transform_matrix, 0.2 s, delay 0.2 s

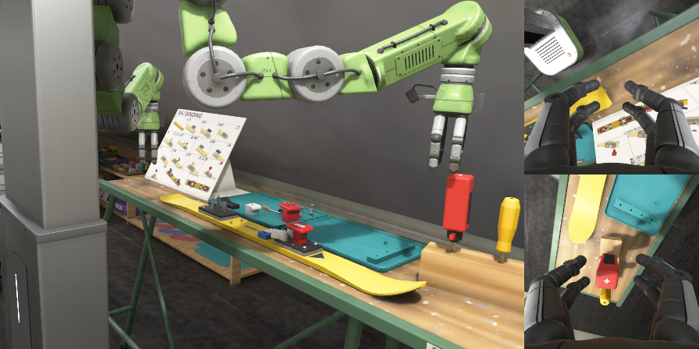R 500 -429 1106, -1 1 -100, 92 39 -1, 70, tips 18 -44 147, 18 43 147, -18 43 146, -18 -43 147. L 327 464 988, 0 0 -100, 49 87 0, 35, tips 18 26 146, 18 -25 146, -18 -26 146, -18 25 146. Base. Camera -359 -856 1249, 65 73 -20, 75 -66 4
right matrix: -0.389 0.921 -0.015 0.500 0.921 0.389 0.008 -0.429 0.013 -0.010 -1.000 1.106; gripper: 0.070; thumb: 0.018 -0.044 0.147; index: 0.018 0.043 0.147; middle: -0.018 0.043 0.146; ring: -0.018 -0.043 0.147
left matrix: -0.870 0.493 0.001 0.327 0.493 0.870 0.005 0.464 0.002 0.005 -1.000 0.988; gripper: 0.035; thumb: 0.018 0.026 0.146; index: 0.018 -0.025 0.146; middle: -0.018 -0.026 0.146; ring: -0.018 0.025 0.146
base: 0.000 0.000 0.000

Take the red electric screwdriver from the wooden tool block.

right matrix: -0.267 0.964 -0.008 0.505 0.964 0.267 0.003 -0.464 0.005 -0.006 -1.000 1.106; gripper: 0.071; thumb: 0.018 -0.043 0.147; ring: -0.018 -0.044 0.147
left matrix: -0.870 0.493 0.000 0.327 0.493 0.870 0.005 0.463 0.002 0.004 -1.000 0.988; index: 0.018 -0.025 0.147
